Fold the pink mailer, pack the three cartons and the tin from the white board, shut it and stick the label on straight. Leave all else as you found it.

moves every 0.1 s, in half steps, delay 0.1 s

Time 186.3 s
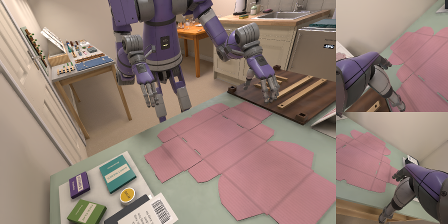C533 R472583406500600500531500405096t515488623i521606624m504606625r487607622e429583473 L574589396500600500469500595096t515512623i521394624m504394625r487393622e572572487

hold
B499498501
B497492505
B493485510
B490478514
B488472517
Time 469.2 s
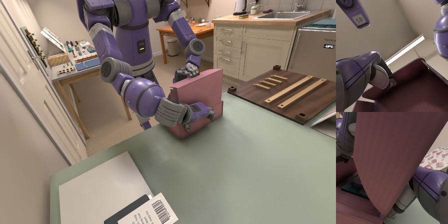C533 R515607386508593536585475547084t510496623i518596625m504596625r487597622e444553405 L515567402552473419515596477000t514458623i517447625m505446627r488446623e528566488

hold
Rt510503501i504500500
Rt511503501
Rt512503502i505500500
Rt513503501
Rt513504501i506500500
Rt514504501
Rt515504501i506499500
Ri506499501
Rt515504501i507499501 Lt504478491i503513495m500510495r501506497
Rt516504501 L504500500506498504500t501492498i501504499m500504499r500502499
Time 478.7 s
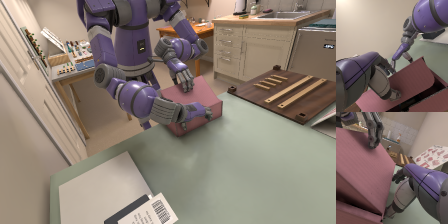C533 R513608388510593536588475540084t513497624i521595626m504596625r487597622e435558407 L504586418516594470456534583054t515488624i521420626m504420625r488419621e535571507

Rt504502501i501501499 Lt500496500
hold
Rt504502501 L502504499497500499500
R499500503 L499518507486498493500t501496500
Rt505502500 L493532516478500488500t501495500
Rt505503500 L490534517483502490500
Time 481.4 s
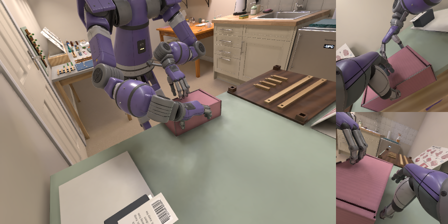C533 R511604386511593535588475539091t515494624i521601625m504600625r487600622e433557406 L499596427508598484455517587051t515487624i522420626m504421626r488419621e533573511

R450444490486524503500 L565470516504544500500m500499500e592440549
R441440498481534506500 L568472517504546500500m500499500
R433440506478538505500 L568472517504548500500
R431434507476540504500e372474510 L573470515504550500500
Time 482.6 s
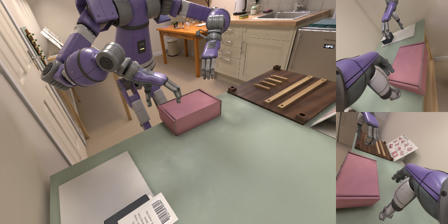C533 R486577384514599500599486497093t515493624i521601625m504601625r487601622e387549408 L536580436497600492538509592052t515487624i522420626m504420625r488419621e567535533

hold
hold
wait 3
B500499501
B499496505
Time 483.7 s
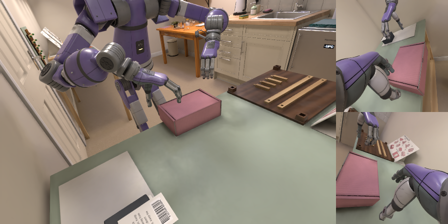C533 R486577383514599500599486500093t515493624i521601625m504601625r487601622e387549404 L535579437497600492535509593052t515487624i522420626m504420625r488419621e563535534

B496470534
L497500499 B496467537
B495465540
B495463542
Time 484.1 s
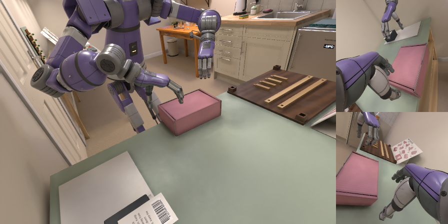C533 R487577380514599501599486509093t515493624i521601625m504601625r487601622e387549392 L531580438498600492526509596052t515487624i522420626m504420625r488419621e550536538

B495462544
B496462543
B496462544
B496465540
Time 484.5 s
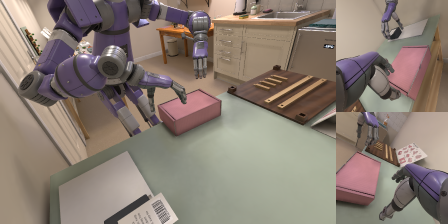C533 R490577377514599503597486522093t515493624i521601625m504601625r487601622e389549376 L525580440499600491514509599052t515487624i522420626m504420625r488419621e532536542

B495468538
B495470535
B496473531
B497477526
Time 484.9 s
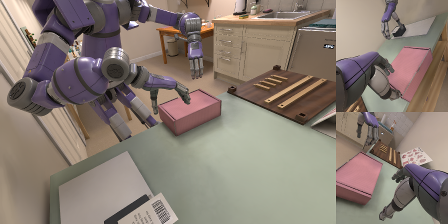C533 R492577374513599505594486532093t515493624i521601625m504601625r487601622e392549362 L520580441500600491503509600052t515487624i522420626m504420625r488419621e516536543

B498482520
B498488514
B499494507
hold
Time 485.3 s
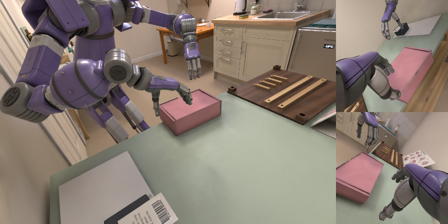C533 R493577373513599506591486538093t515493624i521601625m504601625r487601622e394549354 L517580441500600492496508600052t515487624i522420626m504420625r488419621e507536542

hold
hold
hold
hold
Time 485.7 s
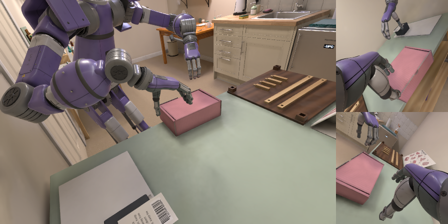C533 R494577373513599506591486538093t515493624i521601625m504601625r487601622e394549354 L517580441500600491496509600052t515487624i522420626m504420625r488419621e506536542

R500498500 L500498500
R500496500e502506495 L500496500e504506500
Re505514491 Le509516501
Re506522489 Le512524502
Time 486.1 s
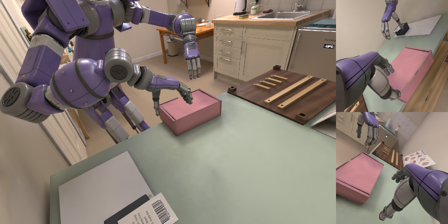C533 R493576373513599506591486538093t515493624i521601625m504601625r487601622e394549354 L517579441500600491496509600052t515487624i522420626m504420625r488419621e507536542

Re507524486 Le513526501
Re510524487 L500500500e513526499
R502500499e508522488 Le511524500
Re507518491 L502500499e508520499
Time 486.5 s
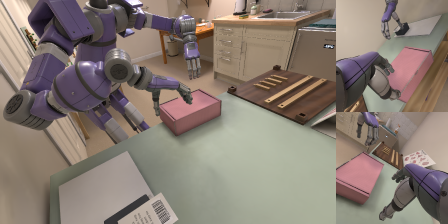C533 R493577373513599506591486538093t515493624i521601625m504601625r487601622e396554351 L517580441500600492496508600052t515487624i522420626m504420625r488419621e509541542

R500502500 Le506514498
hold
hold
hold
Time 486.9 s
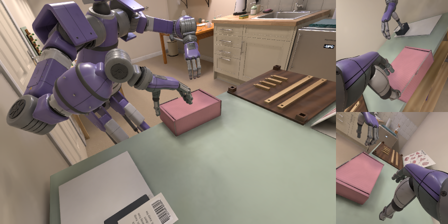C533 R493577373513599506591486538093t515493624i521601625m504601625r487601622e397557350 L517579441500600491496509600052t515487624i522420626m504420625r488419621e510544542

hold
hold
R492496460498498505500
R483492418496494510500
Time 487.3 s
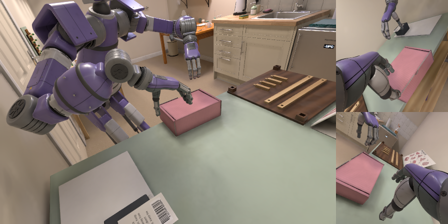C533 R493577373513599506591486538093t515493624i521601625m504601625r487601622e397557350 L517580441500600491496509600052t515487624i522420626m504420625r488419621e510544542

R480488394495494513500
R481492395495494513500
R480494398493494514500
R480498400493492514500
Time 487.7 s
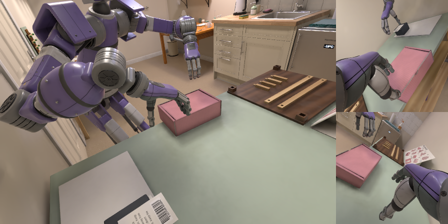C533 R489575354505600503590494542093t515493624i521601625m504601625r487601622e397551347 L517580441500600491496509600052t515487624i522420626m504420625r488419621e510544542

R480500398492494512500
R481500395492494512500
R480502398493494514500
R480504400493494514500
